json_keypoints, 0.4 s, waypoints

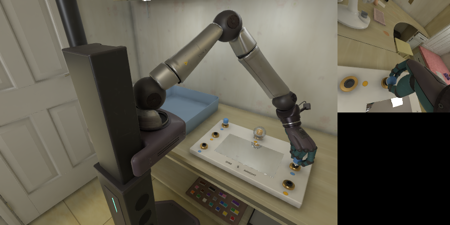R 392 -444 78, 1 1 -100, -48 -87 -1, 18, tips 15 30 124, 24 63 125, 6 63 125, -10 43 56, -22 42 51. Base. Camera -309 -426 606, 64 59 -49, 65 -75 -5
{"arm": {"points": [391.3, -445.3, 197.5, 401.5, -427.5, 77.8, 383.1, -460.7, 77.3], "thumb": [15.2, 30.2, 123.9], "index": [23.9, 63.2, 125.1], "middle": [6.1, 63.2, 124.5], "ring": [-9.7, 42.8, 55.9], "little": [-21.9, 41.8, 50.9]}, "base": [0.0, 0.0, 0.000]}

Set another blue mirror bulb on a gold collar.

{"arm": {"points": [391.5, -444.5, 196.7, 403.5, -444.2, 76.7, 380.6, -445.1, 76.6], "thumb": [18.0, 49.4, 117.9], "index": [22.0, 53.3, 122.2], "middle": [5.7, 52.7, 120.2], "ring": [-9.8, 43.0, 55.8], "little": [-21.4, 41.3, 51.5]}, "base": [0.0, 0.1, 0.000]}
